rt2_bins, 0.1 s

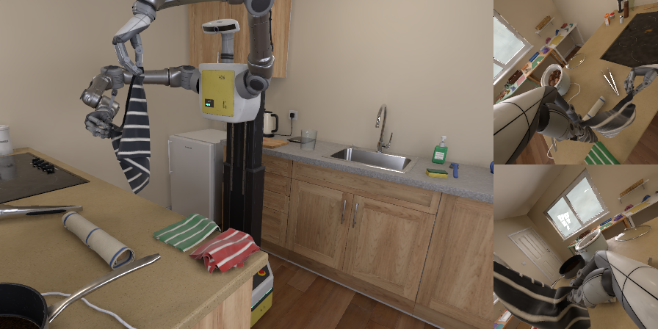R 695 7 1206, 0 94 -34, 100 0 0, 0, tips 17 43 135, 25 54 136, 7 54 136, -11 51 131. L 698 208 1410, -24 8 -97, -93 28 25, 0, tips 18 -45 135, 27 -55 136, 6 -54 136, -11 -52 132. Base. Camera 1222 1023 1400, -77 -58 -28, -61 79 4

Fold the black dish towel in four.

0 132 124 130 119 126 129 254 128 128 128 128 128 128 128 128 128 128 128 128 131 131 122 128 124 136 255 128 128 128 128 128 128 128 128 128 128 128 128 128 128 128
